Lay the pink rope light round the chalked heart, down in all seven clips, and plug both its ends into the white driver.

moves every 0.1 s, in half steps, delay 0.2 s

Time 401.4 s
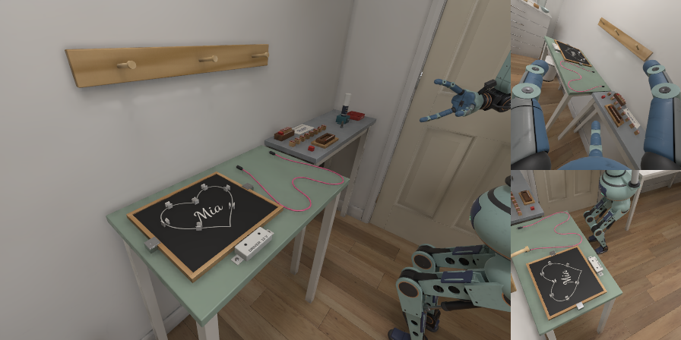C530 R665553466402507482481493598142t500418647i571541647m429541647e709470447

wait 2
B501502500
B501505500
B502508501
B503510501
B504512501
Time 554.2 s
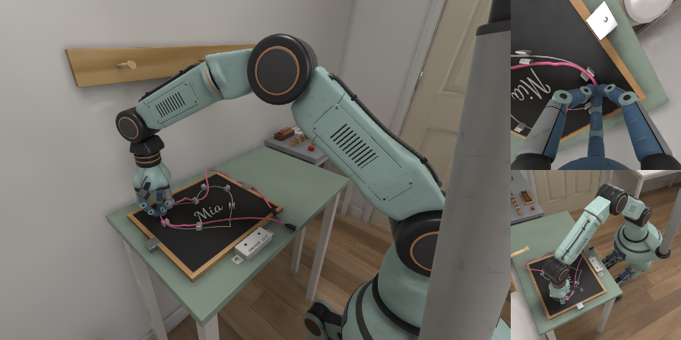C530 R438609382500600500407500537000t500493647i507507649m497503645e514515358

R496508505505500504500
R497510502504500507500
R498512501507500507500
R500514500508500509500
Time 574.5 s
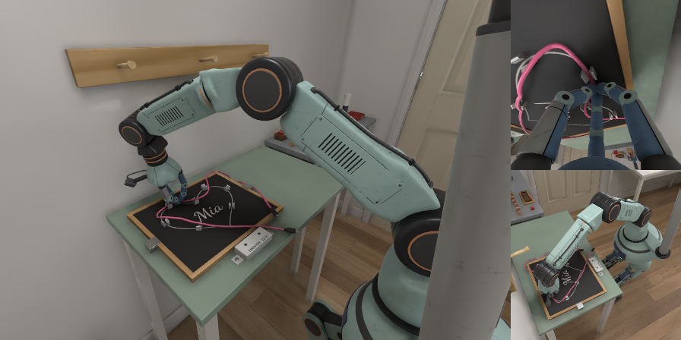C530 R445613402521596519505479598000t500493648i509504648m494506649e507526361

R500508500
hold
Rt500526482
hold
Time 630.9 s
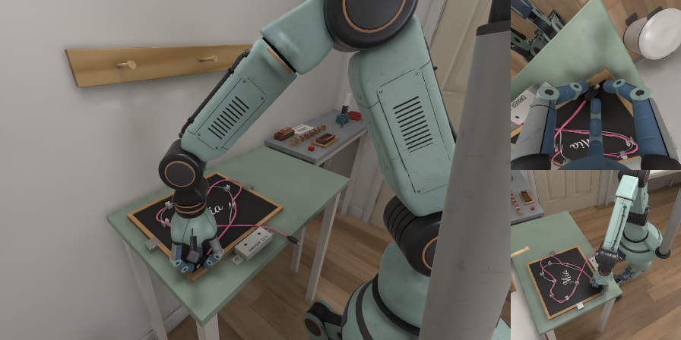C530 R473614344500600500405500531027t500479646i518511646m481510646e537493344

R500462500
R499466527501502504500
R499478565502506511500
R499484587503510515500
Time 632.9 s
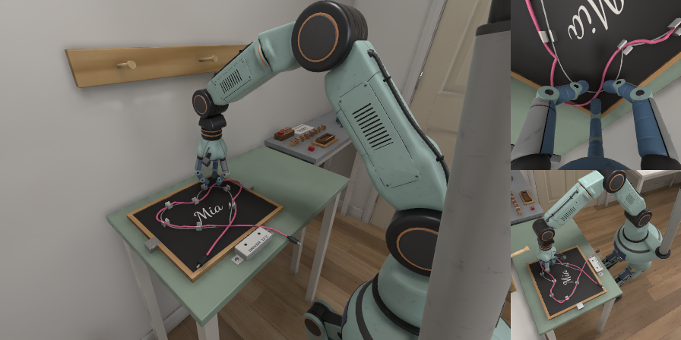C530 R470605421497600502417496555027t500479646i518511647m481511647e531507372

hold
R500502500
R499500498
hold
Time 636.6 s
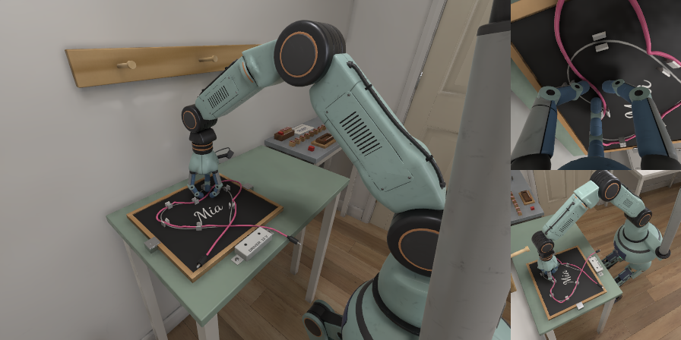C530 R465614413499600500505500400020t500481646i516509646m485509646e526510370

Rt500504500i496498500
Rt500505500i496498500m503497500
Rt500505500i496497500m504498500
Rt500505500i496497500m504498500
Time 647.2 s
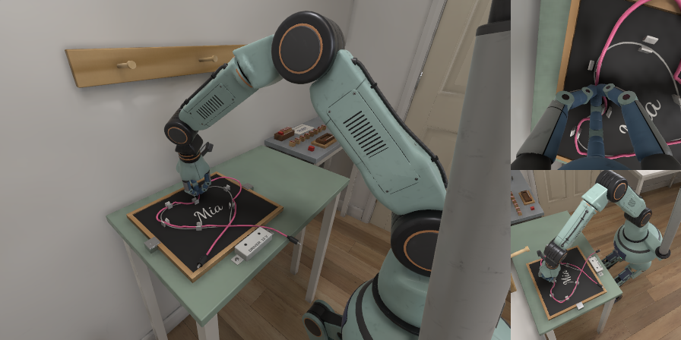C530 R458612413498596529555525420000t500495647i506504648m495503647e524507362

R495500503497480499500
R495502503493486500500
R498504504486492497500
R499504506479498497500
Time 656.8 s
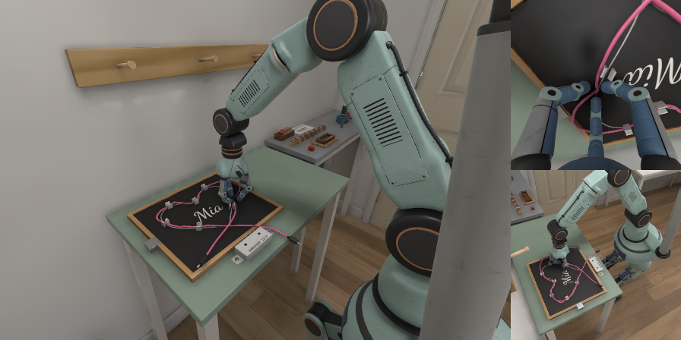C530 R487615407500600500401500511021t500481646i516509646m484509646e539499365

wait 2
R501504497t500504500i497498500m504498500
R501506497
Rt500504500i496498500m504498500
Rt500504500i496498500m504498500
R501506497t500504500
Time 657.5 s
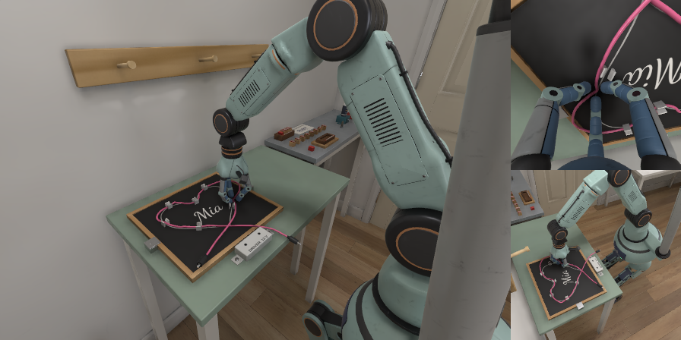C530 R487615407500600500401500511015t500485646i513508646m487508646e539499364

Rt500504500i496498500m504498500
Rt500504500i497498500
Rt500504500i497498500m504498500
Rt500504500i497498500
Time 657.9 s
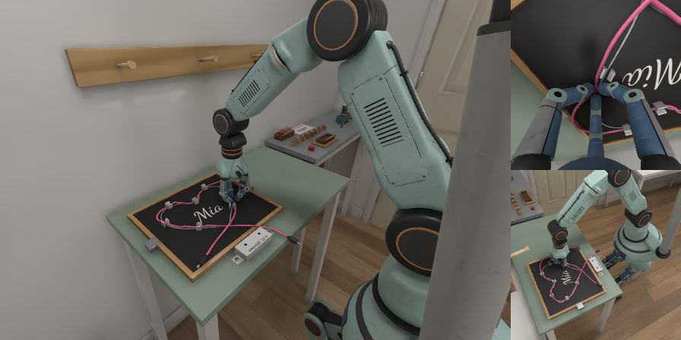C530 R487615407500600500401500511007t500489646i510506646m490506646e539499364

Rt500504500i496498500m504498500
R502506499t500505500i496497500
Rt500506500i495497500m505497500
Rt500507499i494496499m506497499
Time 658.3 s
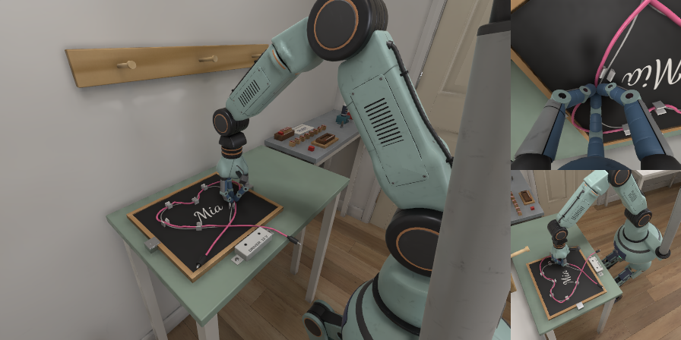C530 R487614407500600500401500511002t500492647i508505647m491505647e539498364

Rt500502499i493496499m507496499
Rt500504498i494496498m504498498
Rt500515493i484490490m516491490
Rt500524486i474485479m527485479
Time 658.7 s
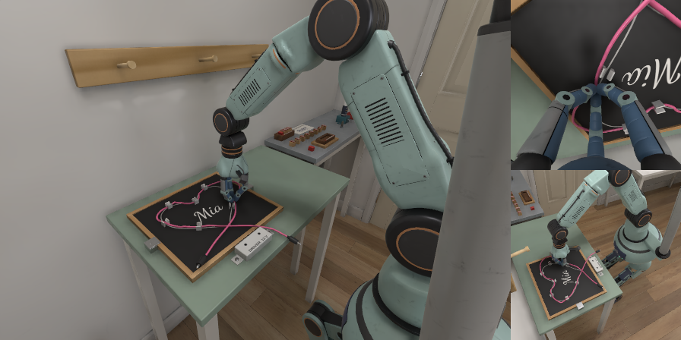C530 R487614407499600500401499511000t500493648i507504649m492504649e539498364

Rt500529480i468481469m533481470
hold
Ri469480470
hold
hold
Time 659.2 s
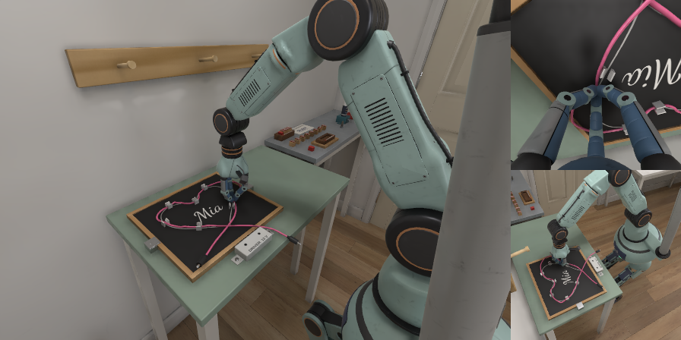C530 R487614407500600500401500511000t500496648i504505648m494504648e539498364

R502500499
R501492497
R501480497506500498500
R499474496512498500500
R500472493516496502500
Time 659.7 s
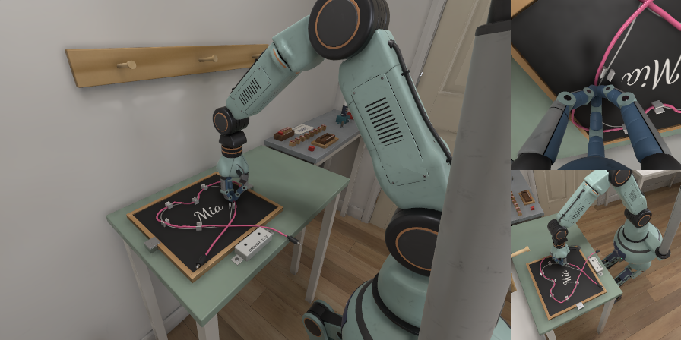C530 R488612406500600502401500511000t500496647i504505648m494504648e540497363

R501472490517494501500
R500478488514492500500
R498484487512490500500t500504497i494494496m507495496
hold
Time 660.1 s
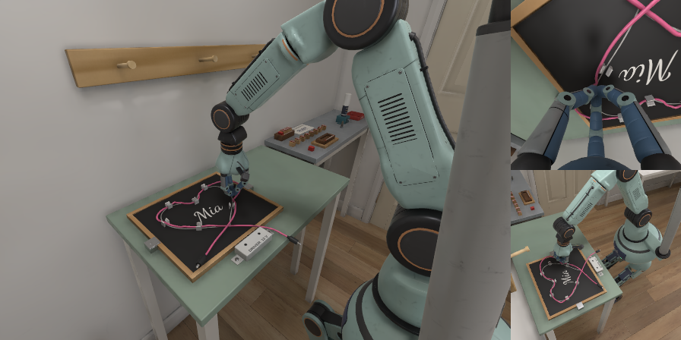C530 R488607405499599513400498506000t500496647i504505648m494504648e544493357

R501498497i493493495m508495495
Rt500510494i488492491m513493491
Rt500508495i490494493m511494493
Rt500504498i495496497m506497497
Rt500504498i494496497m506497497
Ri495497497
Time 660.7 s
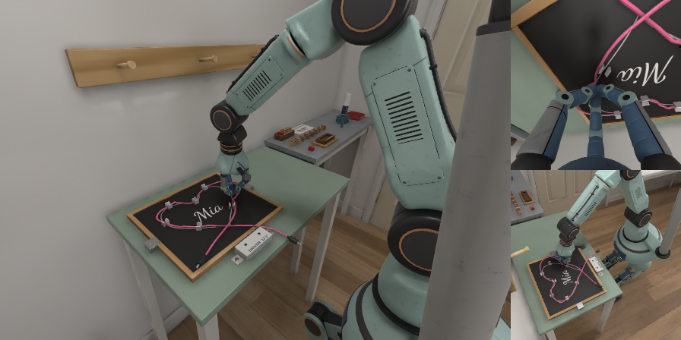C530 R488606404499599516400498504000t500493647i506505648m493504648e545492356

R499504503494502499500t500499498i499499497m502500497
R500506507488506500500t500492499i506503499m495504499
R499510510486508500500t500487499i511506499m491506499
R500512512486506500500m491506500
R498514511487506499500
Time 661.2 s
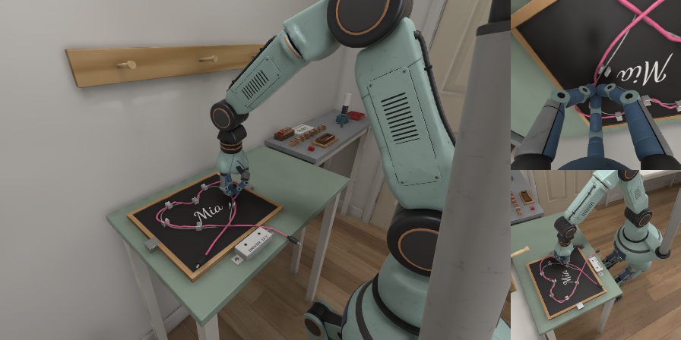C530 R488607405500600507400499508013t500484646i512508646m488507646e543494359

R499518510488506500500t500498500
R499518506493504500500i501500500
R501518502t500501500
R501518502m500499500
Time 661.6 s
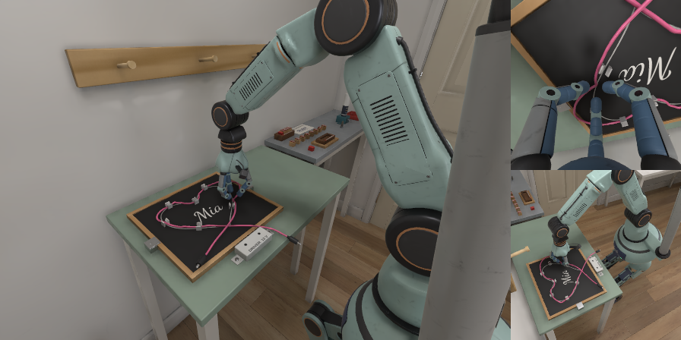C530 R487610406500600501401500511023t500480646i517511646m483510647e541497363

R501518502498500501500i499499500m501499500
R500516500
R500512500500500500500
R499506498
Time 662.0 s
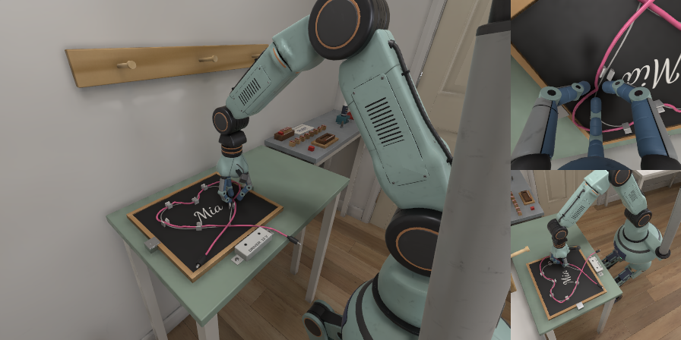C530 R487615407500600500401500511021t500481646i516510646m484509647e539498364

hold
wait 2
R502504499t500504500i496498500m504498500
R502506499
Rt500504500i496498500
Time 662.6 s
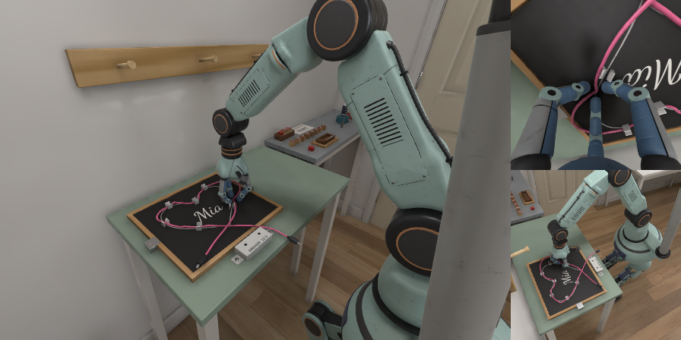C530 R487615407500600500401500512021t500481646i516509646m484509646e539498364

R502508499t500504500i496498500m504498500
Rt500504500i497498500
Rt500504500i497498500m503498500
Rt500504500i497498500m503498500
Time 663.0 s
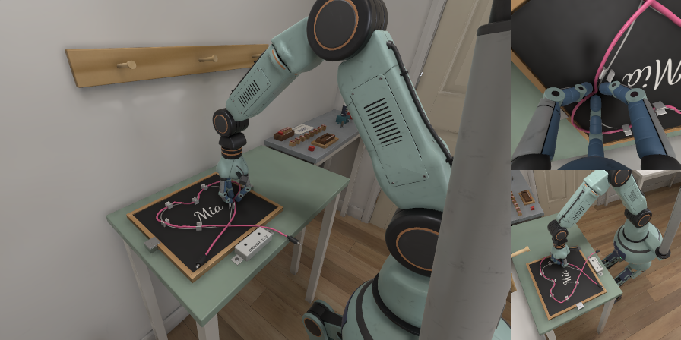C530 R487615407500600500401500512011t500487646i511507646m488507646e539498364

Rt500504501i497498501m503498501
Rt500504501i497498501m503498501
Rt500505500i496497500m504498500
Rt500506500i495497500m505497500
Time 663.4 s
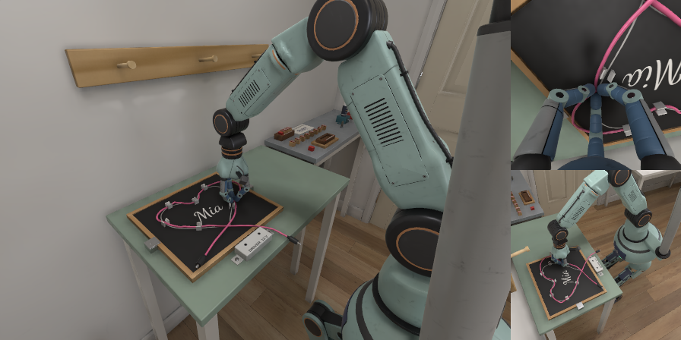C530 R488615407500600500401500512004t500491647i508505647m491505647e539498364

Rt500507499i494496499m506496499
Rt500503499m506496499
Ri492495498m508495498
Rt500512494i488493493m512493493
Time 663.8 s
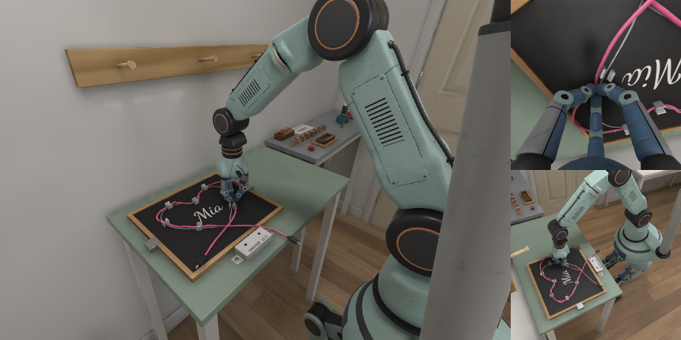C530 R487614407500600500401500512001t500492649i507504649m492504649e539498364

Rt500522487i476486482m524487482
Rt500526484i471484476m529484476
Rt500522487i476486481m525486481
Rt500519489i478487483m523488483
Rt500518490i480488485m521489485
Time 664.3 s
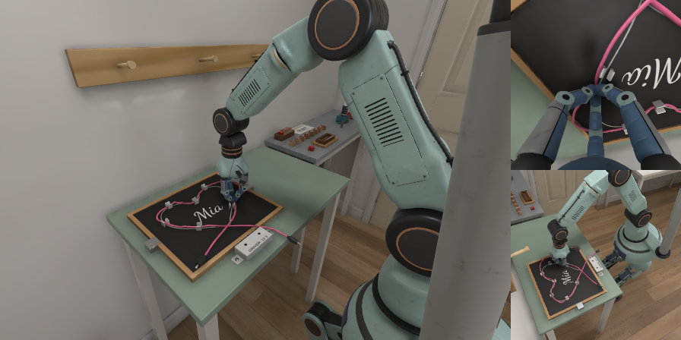C530 R487614407499600500401499512000t500495648i506504648m493503648e539498364

Rt500516491i481489487m519489487
Ri482489488m518490488
Rt500515492i483490488
Ri484490489m517490489
Rt500514492
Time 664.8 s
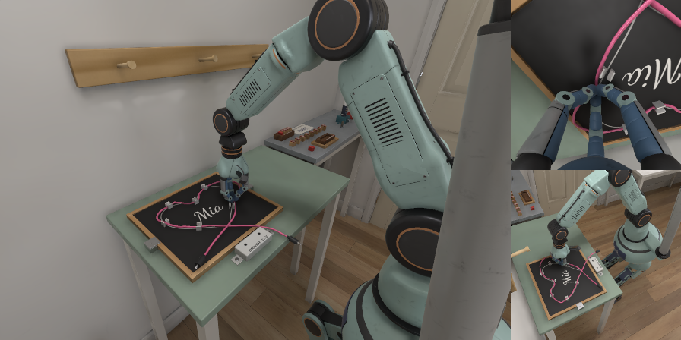C530 R487614407500600500401499512000t500495648i505504648m493504648e539498364

R502510499m516491489
R502506499t500514493
R502500499i485491490
R502494499
R502488499
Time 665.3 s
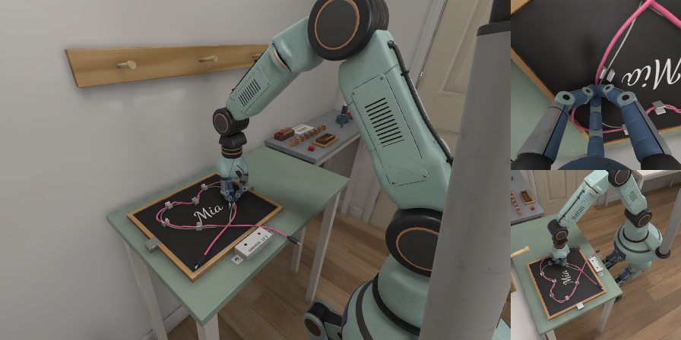C530 R488614407500600500401500511000t500495648i505504648m494504648e539498364

R501482497504498499500m515490490
R499478496510498501500t500513493
R499484498510498501500
hold
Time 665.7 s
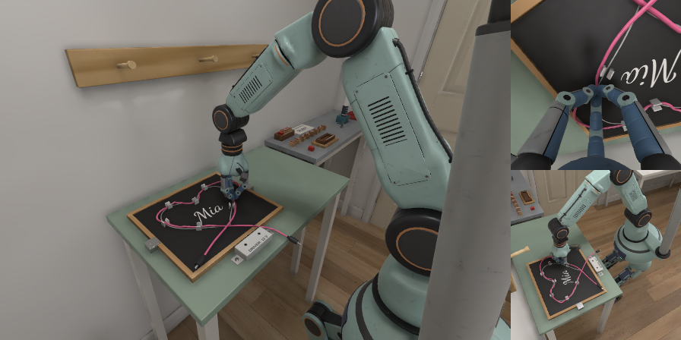C530 R488611406500600503401499511000t500495648i505505648m494504648e541496362

R500500500500500500500t500504497i495495497m506496497
R500500500
hold
Rm507496496
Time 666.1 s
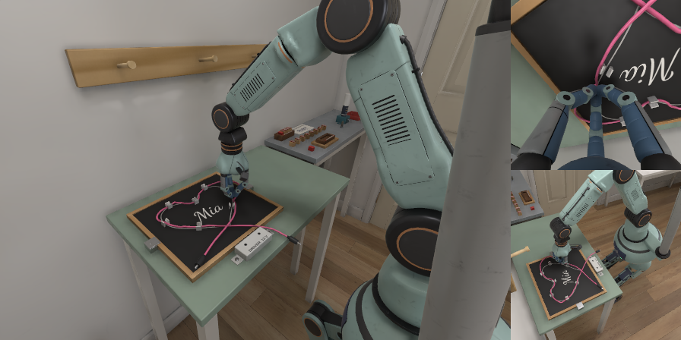C530 R488610406500600505401499510000t500493648i506504648m493504648e542496361

Rt500505498i495496497m506497497
Rt500504498
R492498517499490498500t500502498i497498497m503499497
R478496540498476497500t500495498i504502498m497502498
R472498552498460497500t500489499i510505499m491506499
R474500548496446498500t500488499i511506499m491506499
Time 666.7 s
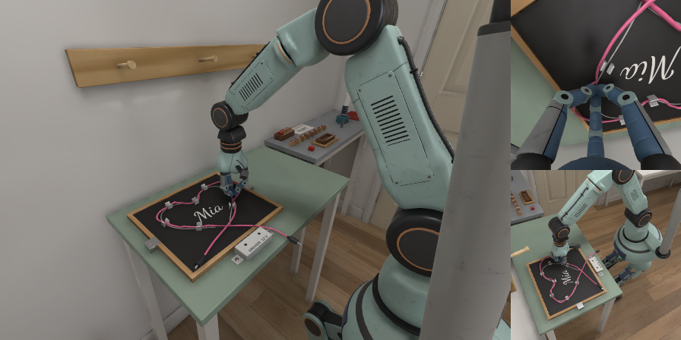C530 R486609410501600504400500502000t500492647i507505647m492504647e540498363

R477500541494436499500t500491500
R477500541496432501500t500497500i504502500m496502500
R478502543496434501500
R478502543497436499500
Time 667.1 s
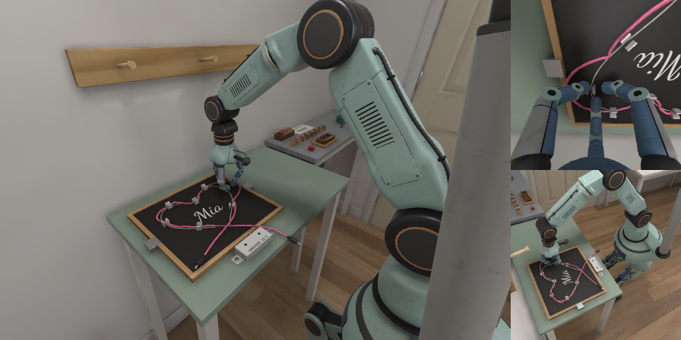C530 R480609420501600502409501457022t500480646i517510646m484510646e535503369

R476506547498444501500
R473512551498458501500
R479512537498474501500
hold
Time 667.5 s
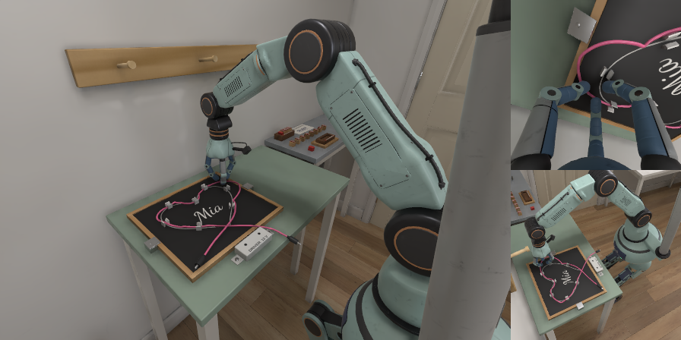C530 R475610430501600500434500425022t500481646i517510646m483510646e530511376

R499500503501498502500
hold
R500500500
R500504500500504500500
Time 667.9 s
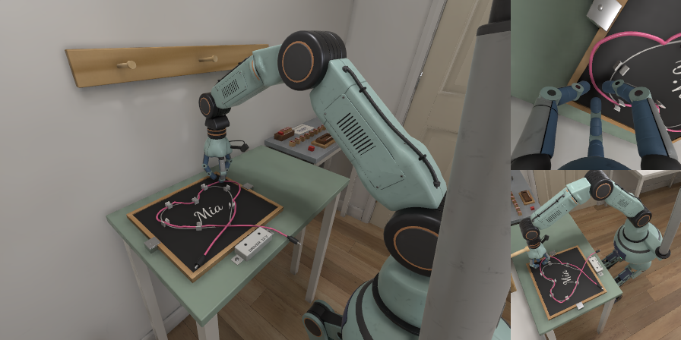C530 R474611432500600500438500422022t500481646i517510646m483510646e529513378

R500510500500510500500
R501516502
R501516502500504500500
R500512500
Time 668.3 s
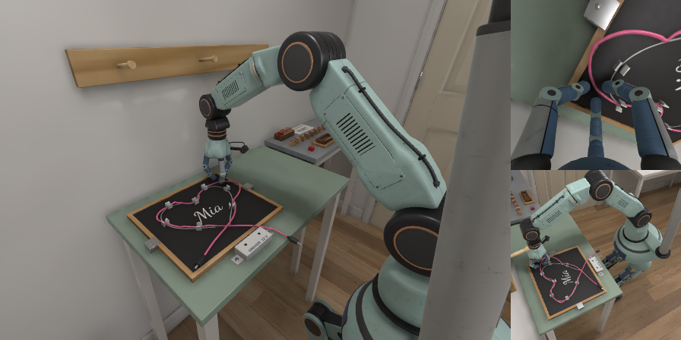C530 R474613432500600500434500425022t500481646i517510646m483510646e529514378

R500510500
hold
Rt500499500
hold
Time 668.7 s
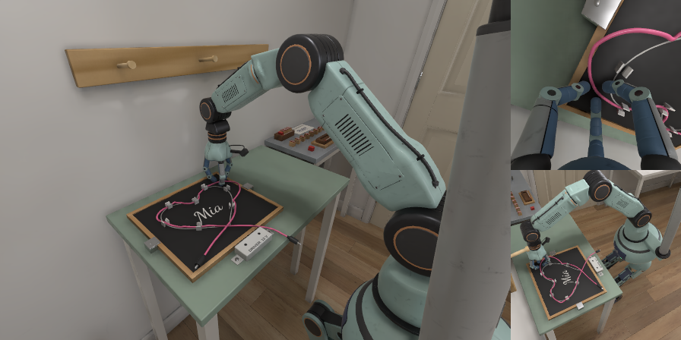C530 R473614432500600500434500425022t500481646i517510646m484510646e529514379

hold
R500506500t500504501i496498501m503498501
Ri496498500
R502508499t500504500i496497500m503498500
Rt500506500i495497500m505497500
Rt500506500i496497500
Ri496497500m504497500
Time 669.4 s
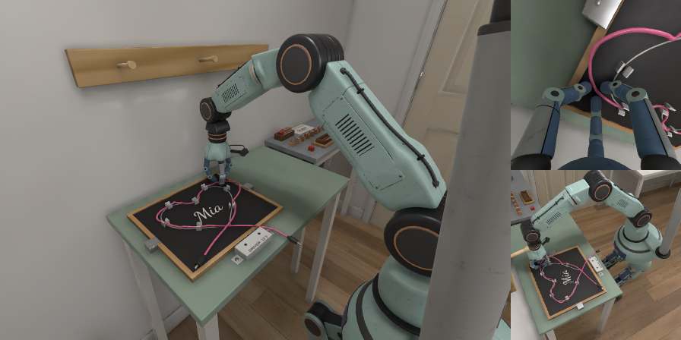C530 R474614433500600500434500425014t500485647i513507647m487508646e529514378

Rt500506500i495497500m504497500
Rt500506500i495497500m504497500
Ri495497500m505497500
Rt500507499i494496499m505497499
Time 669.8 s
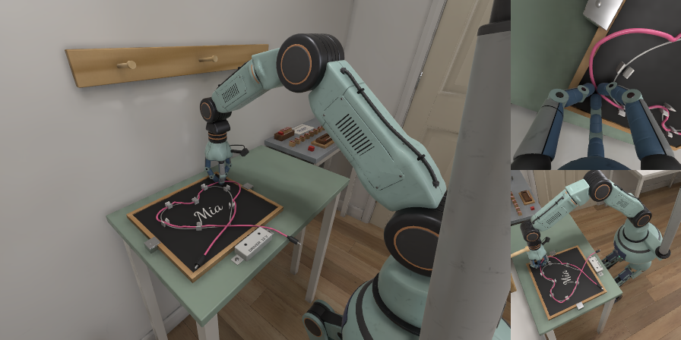C530 R474614433500600501434500425004t500490648i509505648m491505647e529514378

R498512497t500508499i493496499m507497499
Rt500504498i496498498m507496498
Rm508496498
Rt500511495i488493494m511494494
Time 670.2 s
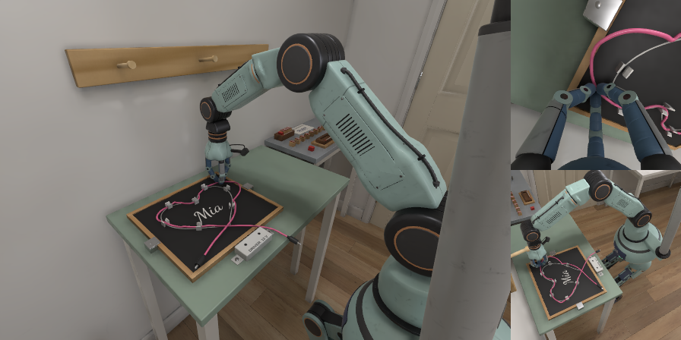C530 R474613433500600501434500425002t500491649i508505649m492504649e529514378

Rt500521489i476487484m522488484
Rt500529482i466482473m530484473
Rt500529480i465481469m533482470
hold
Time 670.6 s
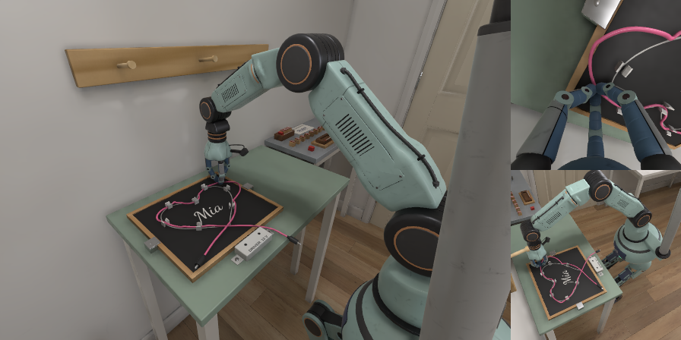C530 R474614432500600500434500425000t500494648i507503648m494503648e529514378

hold
R499506498503500493500
R499498498504500488500
R498494497505502482500
R497490495507504478500
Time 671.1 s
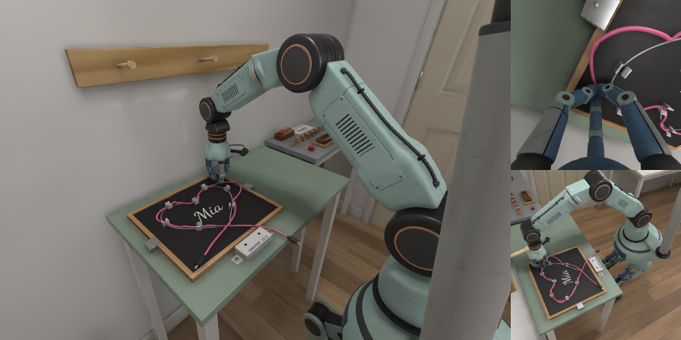C530 R474614432504600501434504425000t500495648i506503648m494503648e527515378

R497490495507510478500
R497492495505518482500
R501494490502528489500
R503498486501536494500
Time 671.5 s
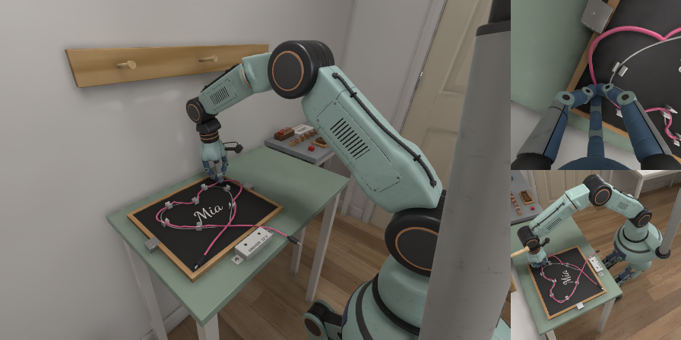C530 R473612431519598505429517431000t500495648i506503648m494503648e523519377

R505498485501542497500
R505500485502544499500
R504500488500542500500
R504500488500538500500
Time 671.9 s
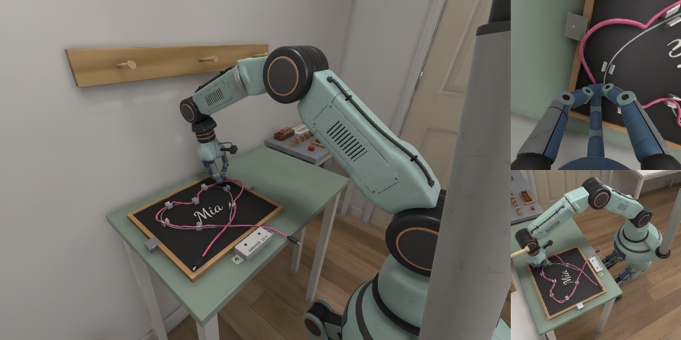C530 R474611428522598500414519452000t500495648i506503648m494503648e522519377

R502500492500528500500
R501500494498516501500
R501500497499508503500
hold
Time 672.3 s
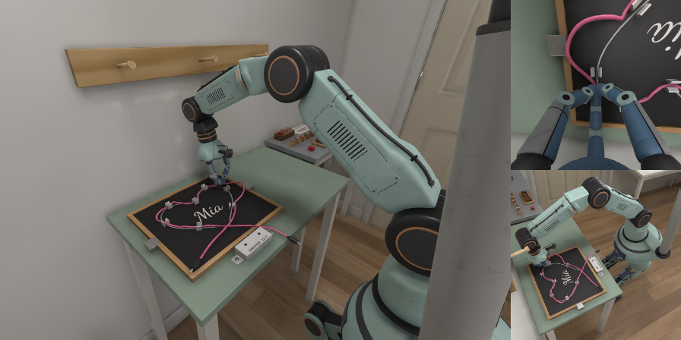C530 R475611426521598495405519474000t500495648i506503648m495503648e523519378

R500500500500500500500
hold
R500502500500498500500
R500502500501490504500
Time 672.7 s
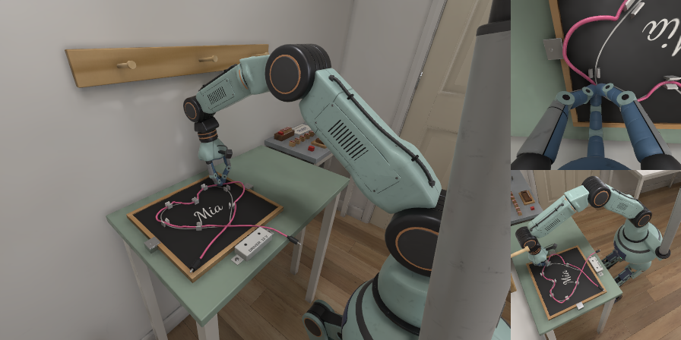C530 R475611426520598494405518476000t500495648i506503648m495503648e523519378

R499504503503482508500
R499504506501478509500
R499504506501478509500
R499504506502478511500
